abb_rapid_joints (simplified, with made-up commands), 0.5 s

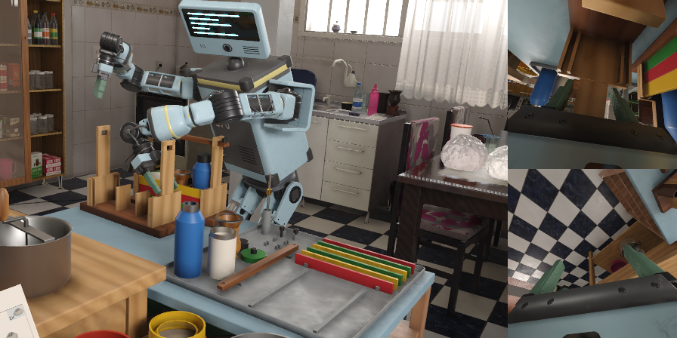R joints 115 60 -59 105 -94 114 -119, 491 -368 1136, 23 -8 -97, 33 94 0, 110. L joints 119 14 -117 67 84 -109 152, 566 257 920, -16 69 -70, -97 -23 0, 67. Torso joints 428. Base. Camera 1475 1657 1397, -65 -72 -23, -75 66 7
T_ROB_R: MoveAbsJ [114.9,60.2,-59.0,105.5,-94.3,113.9,-119.2], v10, fine, tool0;
T_ROB_R: g_MoveTo 110.0;
T_ROB_L: MoveAbsJ [118.7,14.4,-117.0,66.6,84.1,-108.5,152.1], v10, fine, tool0;
T_ROB_L: g_MoveTo 66.8;
Set_torso [428.1];
Set_base [0.0,0.0,0.0];

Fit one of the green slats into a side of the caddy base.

T_ROB_R: MoveAbsJ [114.8,60.2,-59.0,105.5,-94.3,113.8,-119.1], v10, fine, tool0;
T_ROB_L: MoveAbsJ [127.5,11.0,-118.5,65.8,94.6,-107.4,151.0], v200, fine, tool0;
Set_base [0.1,0.1,0.0];
